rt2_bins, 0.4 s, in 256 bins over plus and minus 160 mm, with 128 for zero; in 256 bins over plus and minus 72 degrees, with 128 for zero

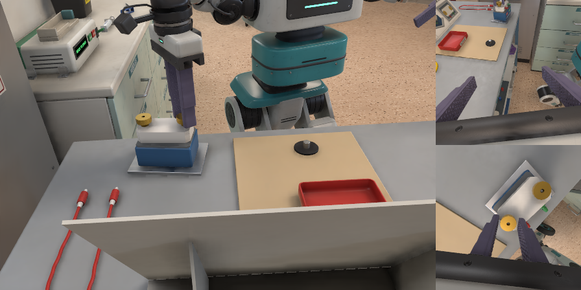R 434 -466 105, 0 0 -100, -99 -17 0, 37. L 451 110 188, -9 -82 -56, -100 4 9, 128. Camera 1065 -589 449, -80 24 -55, 32 95 -6

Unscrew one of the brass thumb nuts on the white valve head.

0 128 128 128 128 128 48 182 128 128 128 128 128 128 0
